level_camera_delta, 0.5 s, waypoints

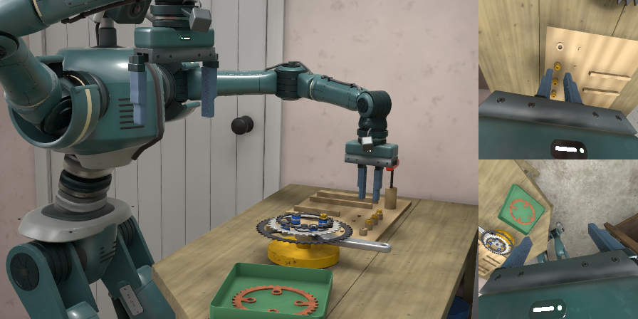R -91 133 996, 0 100 1, -74 0 -67, 110. L 304 391 1545, 0 100 -1, -86 0 51, 23. Base. Camera 1339, 0 20 98, 100 -1 0

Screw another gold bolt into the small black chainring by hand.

R500500501 L504541506500490500500 B499500500
